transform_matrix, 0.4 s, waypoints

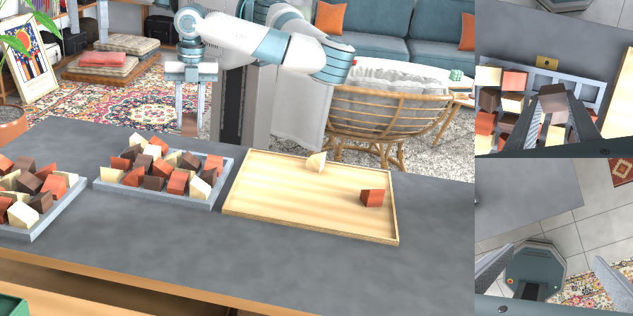R 514 -93 257, 0 0 -100, 0 -100 0, 128. L 521 328 118, 0 0 -100, -74 67 0, 39. Base. Camera 1329 1114 620, -70 -54 -47, -64 77 7
right matrix: 1.000 0.000 -0.002 0.514 0.000 -1.000 -0.002 -0.093 -0.002 0.002 -1.000 0.257; gripper: 0.128
left matrix: -0.675 -0.738 -0.001 0.521 -0.738 0.675 -0.001 0.328 0.001 0.000 -1.000 0.118; gripper: 0.039
base: 0.000 0.000 0.000

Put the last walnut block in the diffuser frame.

right matrix: 1.000 0.000 -0.001 0.514 0.000 -1.000 -0.001 -0.093 -0.001 0.001 -1.000 0.257
left matrix: -0.871 -0.492 0.004 0.536 -0.492 0.871 -0.006 0.308 0.000 -0.007 -1.000 0.104; gripper: 0.027
base: 0.000 -0.001 -0.001
